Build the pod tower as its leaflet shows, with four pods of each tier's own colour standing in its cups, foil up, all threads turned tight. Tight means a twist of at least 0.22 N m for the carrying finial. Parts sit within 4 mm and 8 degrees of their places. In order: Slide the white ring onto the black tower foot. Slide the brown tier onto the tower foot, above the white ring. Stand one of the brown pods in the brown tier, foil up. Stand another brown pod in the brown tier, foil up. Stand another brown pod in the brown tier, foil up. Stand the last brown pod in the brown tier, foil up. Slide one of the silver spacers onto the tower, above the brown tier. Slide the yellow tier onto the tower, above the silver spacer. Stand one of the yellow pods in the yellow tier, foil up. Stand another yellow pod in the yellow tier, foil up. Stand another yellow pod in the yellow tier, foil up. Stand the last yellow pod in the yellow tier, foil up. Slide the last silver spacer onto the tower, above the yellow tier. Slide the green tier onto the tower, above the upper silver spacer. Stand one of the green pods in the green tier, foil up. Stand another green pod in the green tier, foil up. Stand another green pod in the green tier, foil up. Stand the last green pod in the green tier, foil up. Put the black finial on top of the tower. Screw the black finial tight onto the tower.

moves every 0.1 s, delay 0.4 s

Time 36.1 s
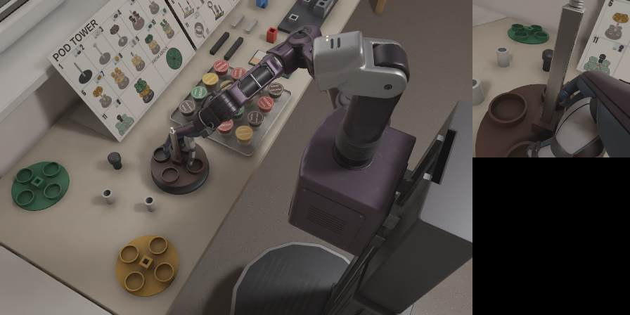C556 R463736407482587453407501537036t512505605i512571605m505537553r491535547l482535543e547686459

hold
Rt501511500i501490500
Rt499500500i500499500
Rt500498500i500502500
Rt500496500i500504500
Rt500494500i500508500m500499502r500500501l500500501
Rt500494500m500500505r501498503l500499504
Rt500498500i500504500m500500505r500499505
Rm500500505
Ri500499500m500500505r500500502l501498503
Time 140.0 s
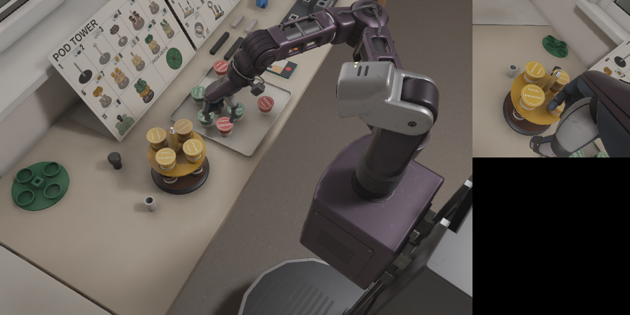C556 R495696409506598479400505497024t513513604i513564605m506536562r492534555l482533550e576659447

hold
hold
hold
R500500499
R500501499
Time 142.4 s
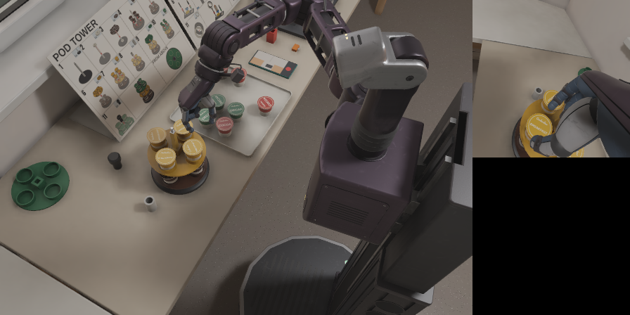C556 R480694403517596480412506453024t513514604i513565605m506536562r492534555l482533550e541659469

B519464584
B517467579
B516468575
B515471568
B514473562
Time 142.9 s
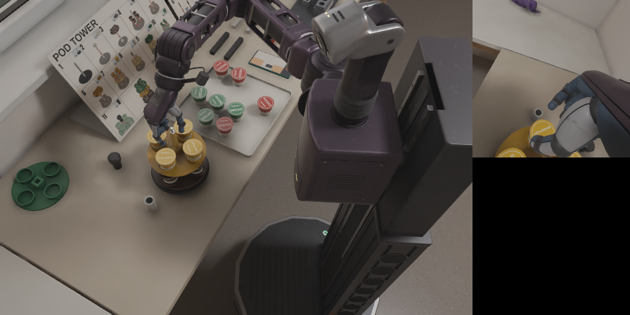C556 R464694394523596486430506429024t513514604i513565605m506536562r492534555l482533550e501659476

B512476555
B509480547
B508483539
B506487530
B504491520
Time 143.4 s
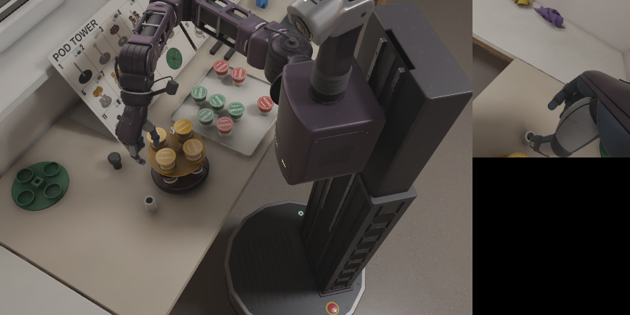C556 R453694383526596492451506413024t513514604i513565605m506536562r492534555l482533550e468659471

B502496510
hold
hold
hold
hold
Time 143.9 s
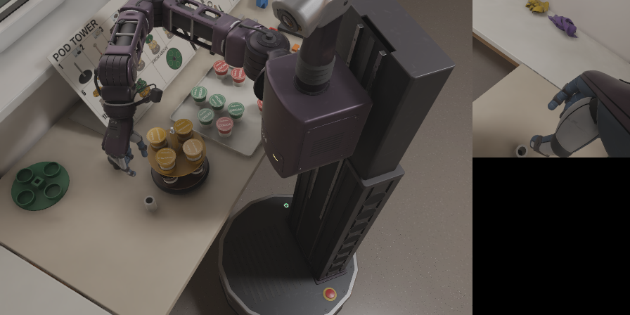C556 R448694377526596496463506407024t513514604i513565605m506536562r492534555l482533550e452659466

hold
hold
R498508501499493496500
R495517502497485492500
R491526503496480490500
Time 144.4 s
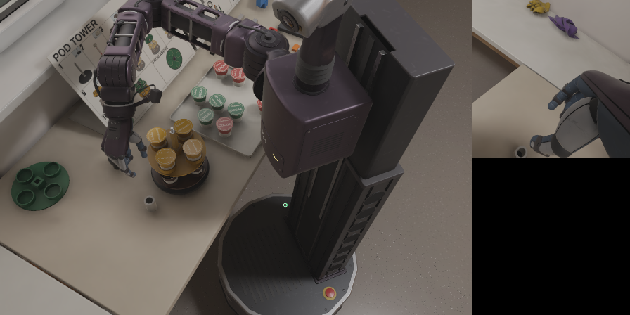C556 R449694376526596496463506407024t513514604i513565605m506536562r492534555l482533550e452659466

R491531503496478489500
R492538503496478489500
R493545503496480490500
R494551503497484493500
R496553502498488495500e498527485
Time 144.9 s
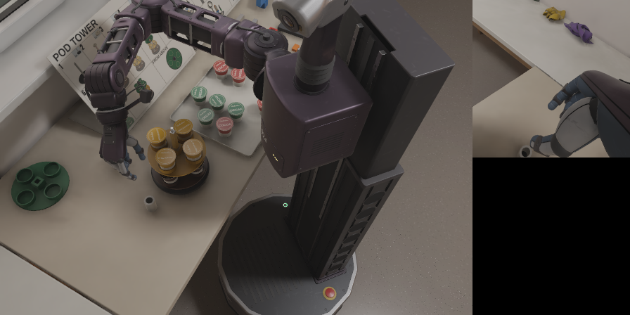C556 R447700377535594498479506402024t513514604i513565605m506536562r492534555l482533550e451664465

R499545501e499520489
R500534500499497499500
R501518499
R501506499500500501500
hold
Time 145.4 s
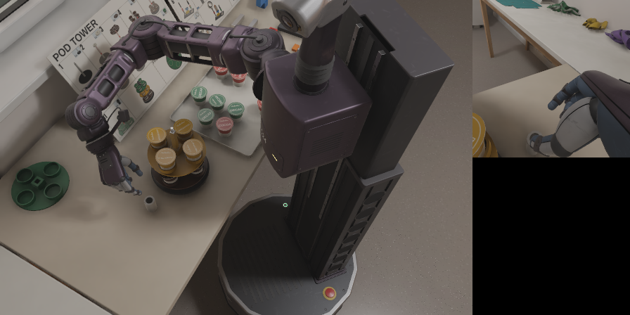C556 R444722379549587506510501401024t513514604i513565605m506536562r492534555l482533550e449679457

R501499500
hold
hold
R505506497
R509513494
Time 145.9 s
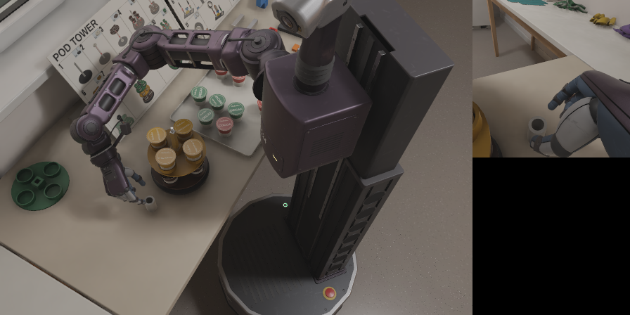C556 R443731379550587506513500401024t513514604i513565605m506536562r492534555l482533550e449683456

R509518495
R505517497
R502514499
R501510500
R500505500
hold
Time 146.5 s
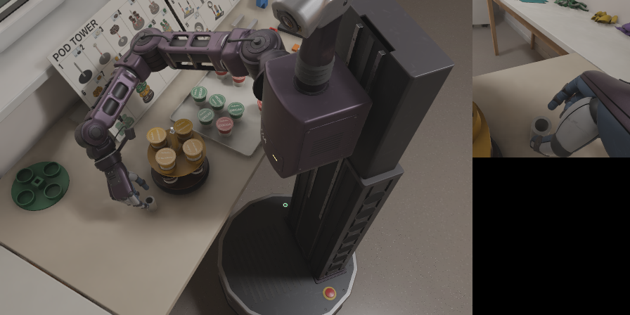C556 R446735378549587506513500401024t513514604i513565605m506536562r492534555l482533550e449685455

R501500499
hold
hold
Rt500512500i500488500
hold
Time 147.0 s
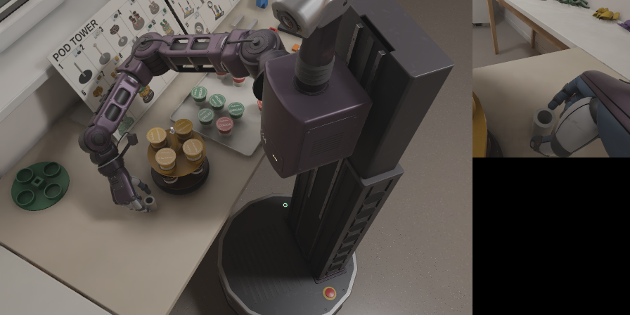C556 R446740378549587506513500401024t513514604i513565605m506536562r492534555l482533550e450687454

Rt500511500i501487500
Rt500502500i500498500
Rt500505498i501493498
Rt501511497i502488496m500500498r500500498l500500498
Rt501515495i502484494m500500497
Ri502486495r500500497l501500498
R501491500t501517495i502485495m500500497l501500498
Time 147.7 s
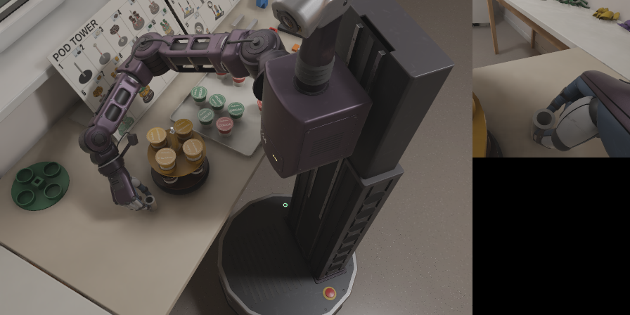C556 R446740378549587506513500401012t513521605i512557606m506536562r492534555l482533550e450687454

R501476500m500500497r500500498
R501460500t501516496r500500498l500500498e497479507
R502449500e496474507
R504443504500498500500t502516496m500500497r500500498l500500498e498472510
R507441508500496500500
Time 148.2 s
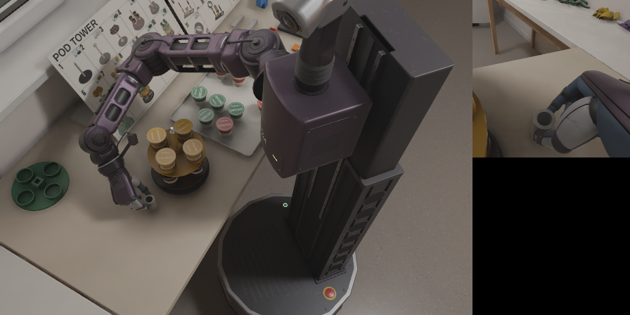C556 R446739378549587506513500401011t513522604i513555605m506536559r492534553l483533548e450687454

R511443514500494499500r500500498l500501498
R515449520500492499500e504470515
R519454527500490500500m500501499r500501498e507465519
R523459532501487500500
R523466533501487500500
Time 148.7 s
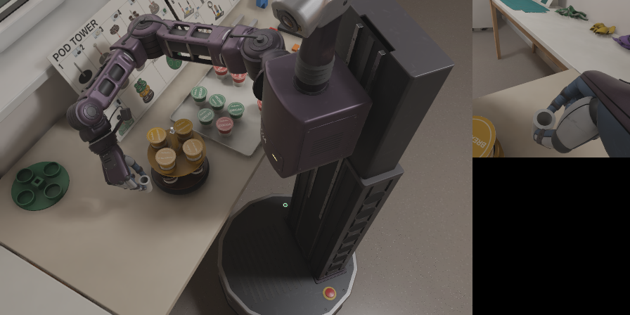C556 R447715380549587507515500401011t513522604i513555605m506536555r492533550l482533545e449675459

R520475528500488499500e513474518
R514485519500492499500e510476513
R508493509e506486507
Re502498502
hold
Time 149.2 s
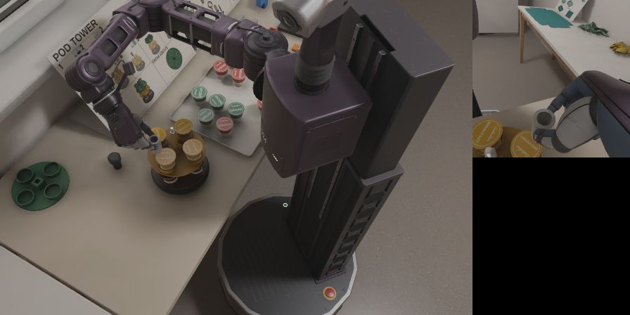C556 R456693394546587516532501405011t513522604i513555605m506537553r492534548l482534544e453662468

hold
R505500507
R509501516e512496515
R510504519501500500500
R508506514
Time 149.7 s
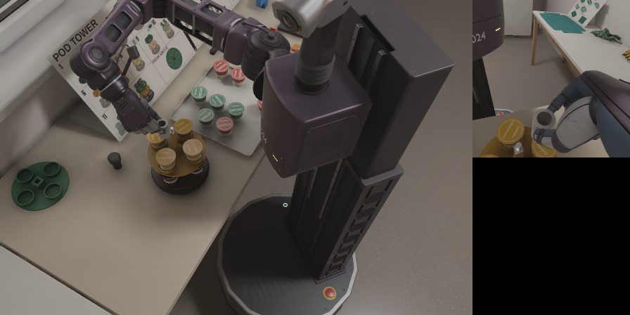C556 R459689399546587519538500408012t513522604i513555605m506537553r492534548l482534544e455656471

R505505507
hold
hold
hold
R501501499
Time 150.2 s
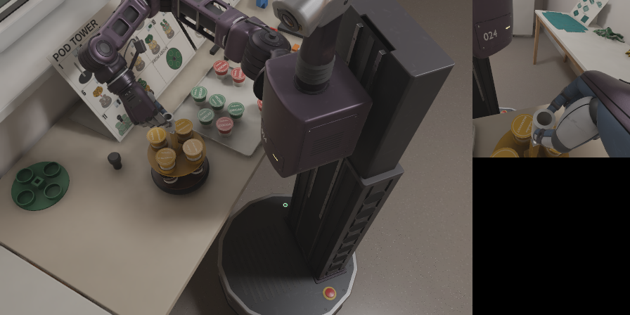C556 R462691405546587519538501408012t513522604i513555605m506537553r492534548l482534544e459656476

R501502499
R501504499
R500505499
R500505499
R501505499
R501505499
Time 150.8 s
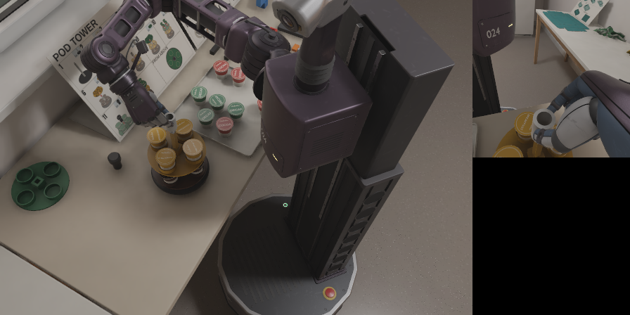C556 R463692406546587520538501408012t513522604i513555605m506537553r492534548l482534544e460656477

R501505499
R501505499500500500500
R501505499
R501505499
R500505500
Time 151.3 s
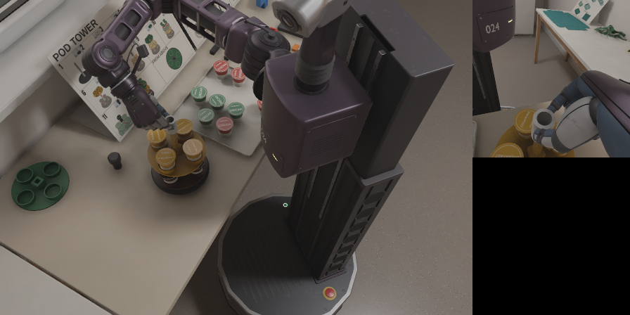C556 R463695406546587520538501408012t513522604i513555605m506537553r492534548l482534544e460657477

R501505500
R501505499
R501504499
hold
hold
